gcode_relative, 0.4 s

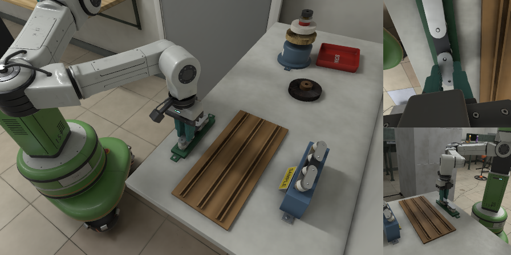R 652 -274 54, -1 -2 -100, 86 -50 0, 21. Base. Camera 728 -751 593, -8 68 -73, 100 7 -5

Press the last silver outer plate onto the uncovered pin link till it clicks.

G91 G1 X0.0 Y-0.3 Z-10.5 A0.0 B0.0 C0.0 S0.0
